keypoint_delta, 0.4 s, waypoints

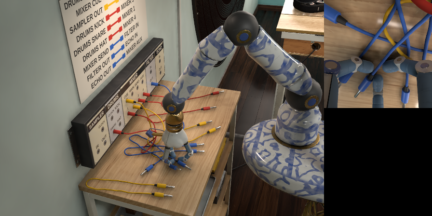R 4 896 982, -1 100 -1, 65 1 76, 18, tips 0 -17 132, 15 8 133, -15 8 133. Base. Camera 896, -3 56 83, 100 5 0

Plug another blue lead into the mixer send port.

R500498499514501515491500488t500508500i492495500m508496500 B500500500
